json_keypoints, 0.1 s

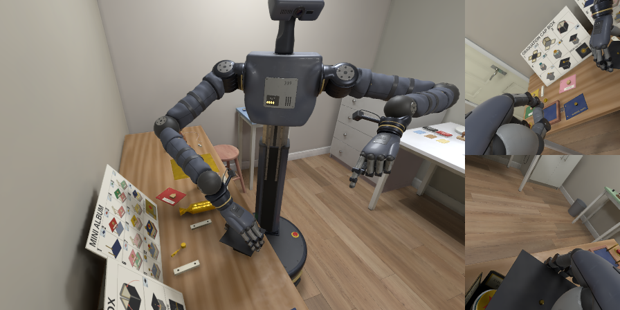R 513 -76 109, -5 4 -100, 32 95 2, 96, tips 15 -18 120, 21 109 123, 4 107 125, -12 108 121, -28 101 104. L 454 259 333, 24 4 -97, -75 64 -15, 0, tips 33 -78 95, 29 -110 121, 5 -40 64, -9 -38 59, -21 -38 54. Base. Camera 1036 -13 711, -85 -17 -49, -19 98 0
{"right": {"points": [519.2, -80.2, 229.2, 494.5, -130.6, 108.3, 531.6, -20.8, 110.5], "thumb": [15.0, -18.1, 120.4], "index": [20.9, 109.4, 122.8], "middle": [4.0, 106.8, 125.2], "ring": [-12.4, 108.1, 121.3], "little": [-27.6, 101.2, 104.0]}, "left": {"points": [425.4, 254.3, 449.3, 446.3, 265.9, 331.3, 461.4, 253.0, 334.4], "thumb": [32.8, -77.7, 94.7], "index": [28.5, -109.6, 121.0], "middle": [5.4, -40.5, 64.4], "ring": [-9.4, -37.6, 59.0], "little": [-21.4, -37.8, 54.2]}, "base": [0.0, 0.0, 0.000]}

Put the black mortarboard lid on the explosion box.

{"right": {"points": [526.5, -65.4, 222.1, 506.9, -117.8, 101.1, 535.2, -5.3, 103.4], "thumb": [13.7, -11.9, 122.1], "index": [20.8, 104.1, 125.0], "middle": [4.1, 102.8, 125.8], "ring": [-12.4, 106.1, 121.9], "little": [-27.5, 101.4, 104.3]}, "left": {"points": [425.0, 254.0, 449.5, 445.9, 265.4, 331.5, 461.0, 252.6, 334.6], "index": [28.4, -110.2, 120.9], "middle": [5.4, -40.4, 64.4], "ring": [-9.4, -37.5, 58.9], "little": [-22.0, -38.0, 54.0]}}
